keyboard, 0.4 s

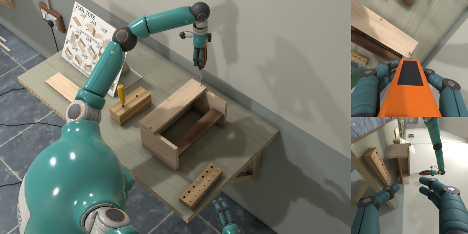R 107 1450 835, -32 -2 95, -1 -100 -2, 41, tips 0 -30 145, 12 28 147, -12 28 147. L 65 1287 1426, 2 100 0, 23 0 97, 35, tips 0 26 145, 12 -26 146, -12 -26 146. Base. Camera 1605, -2 76 65, 100 3 0

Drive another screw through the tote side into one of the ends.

L> f4 x15
